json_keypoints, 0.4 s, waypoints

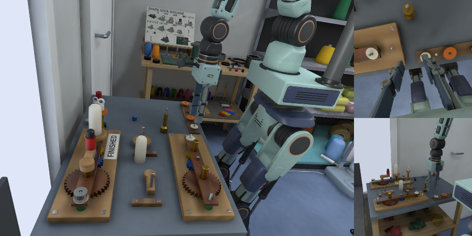R 347 101 90, 1 1 -100, 8 -100 -1, 44. Base. Camera 572 824 447, -19 -87 -46, -98 14 15
{"arm": {"points": [346.5, 100.2, 210.1, 344.7, 132.7, 90.3, 349.6, 69.1, 89.9]}, "base": [0.0, 0.0, 0.000]}

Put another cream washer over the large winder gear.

{"arm": {"points": [335.3, 67.5, 173.9, 335.5, 99.4, 53.9, 335.8, 35.6, 53.9]}}
